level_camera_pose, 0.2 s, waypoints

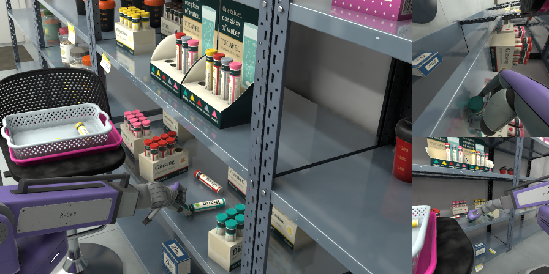R -48 960 1360, 68 69 25, -35 0 94, 17, tips 15 21 122, 15 71 123, 6 37 87, -9 32 78, -18 32 71. Camera 982, 1 45 89, 100 -2 0
R488740590568569525465500594017t500500500i500500500m500500500r500500500l500500500

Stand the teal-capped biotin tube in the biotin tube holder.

R488740590568569525465500594010t500505500i500494500m500499501l501500500
